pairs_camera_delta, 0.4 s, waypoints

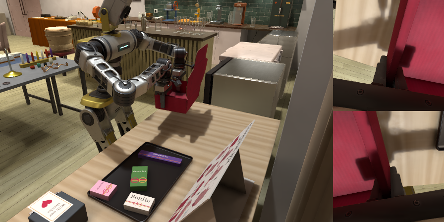R -15 -31 1224, -1 90 44, -37 41 -83, 9. L 74 -137 1426, 1 89 45, -37 42 -83, 9. Base. Camera 1445, 0 -89 -45

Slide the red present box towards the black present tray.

R: position x=+47 y=+85 z=-46 rotation rx=+0.3 ry=+0.4 rz=-0.2 grip=-9 | L: position x=+46 y=+90 z=-46 rotation rx=+1.0 ry=+0.1 rz=-0.2 grip=-9 | base forward=+0 left=+0 turn_left=+0.0
